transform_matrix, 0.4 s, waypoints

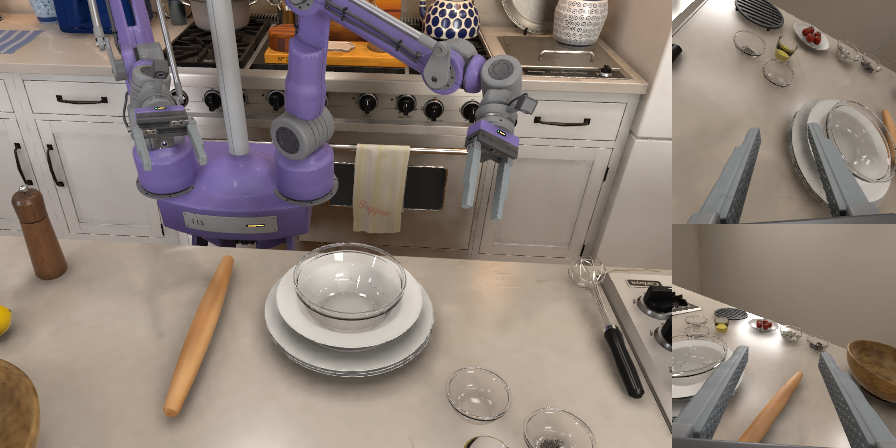R 418 39 246, 88 45 -13, 46 -88 9, 72. L 402 523 176, 80 -16 -58, 17 -86 48, 48. Camera 1188 346 661, -83 -6 -56, -8 100 1
right matrix: 0.073 0.463 0.883 0.418 0.135 -0.882 0.451 0.039 0.988 0.086 -0.126 0.246; gripper: 0.072
left matrix: 0.572 0.171 0.802 0.402 0.481 -0.862 -0.159 0.523 0.664 0.477 -0.576 0.176; gripper: 0.048

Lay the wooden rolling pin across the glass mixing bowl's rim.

right matrix: 0.164 0.351 0.922 0.436 0.082 -0.936 0.342 0.053 0.983 0.020 -0.182 0.216
left matrix: 0.571 0.171 0.803 0.402 0.481 -0.862 -0.159 0.523 0.665 0.477 -0.575 0.176
